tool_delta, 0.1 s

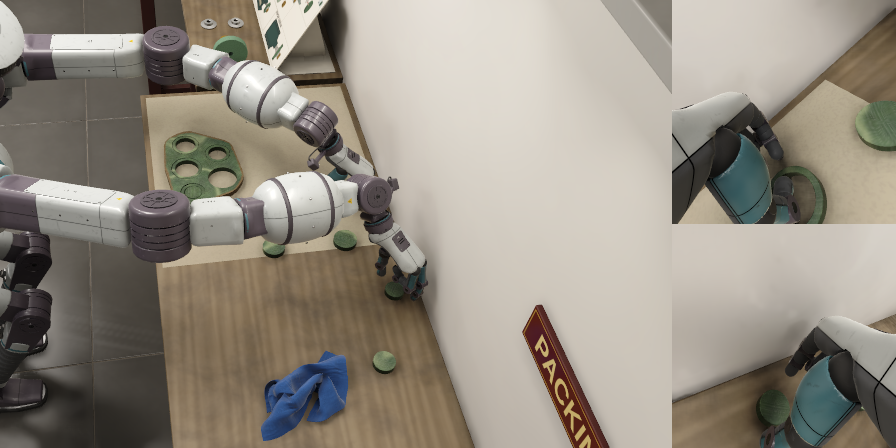R 293 1413 1081, 0 100 -1, 75 0 -66, 50, tips 22 10 154, 21 106 155, 9 54 92. L 184 1443 1358, -5 100 0, -100 -5 1, 13, tips 24 -35 133, 26 -81 135, 9 -55 93. Base. Camera 1456, 8 75 66, 99 -10 0

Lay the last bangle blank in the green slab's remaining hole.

R500500500500500500499t500500500i500500500m500500499 L501500508500500500494t500496500i500505500m500500500 B500500500
